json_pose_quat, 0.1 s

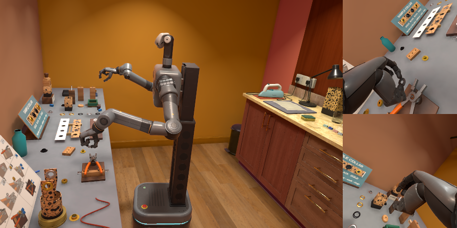R 528 -396 310, 57 -9 -82, 80 -14 58, 26, tips 16 25 124, 25 68 124, 6 68 124, -13 40 66. L 485 422 112, 2 0 -100, -96 26 -2, 8, tips 18 -28 108, 25 -60 109, 6 -45 65, -13 -42 58. Base. Camera 220 1713 809, -12 -93 -34, -99 10 9
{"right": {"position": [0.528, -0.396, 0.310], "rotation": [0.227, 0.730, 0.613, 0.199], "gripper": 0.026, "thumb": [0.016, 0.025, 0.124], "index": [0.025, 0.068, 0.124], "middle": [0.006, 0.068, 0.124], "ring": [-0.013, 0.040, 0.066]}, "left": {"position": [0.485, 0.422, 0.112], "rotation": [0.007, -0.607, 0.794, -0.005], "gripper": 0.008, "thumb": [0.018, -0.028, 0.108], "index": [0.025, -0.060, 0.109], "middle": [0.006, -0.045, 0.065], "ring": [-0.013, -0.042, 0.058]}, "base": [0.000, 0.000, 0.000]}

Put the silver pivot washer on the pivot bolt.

{"right": {"thumb": [0.016, 0.026, 0.124], "index": [0.026, 0.068, 0.124]}, "left": {"position": [0.478, 0.427, 0.111], "rotation": [0.004, -0.668, 0.744, -0.002], "gripper": 0.000, "thumb": [0.018, -0.030, 0.107], "index": [0.025, -0.056, 0.107]}}
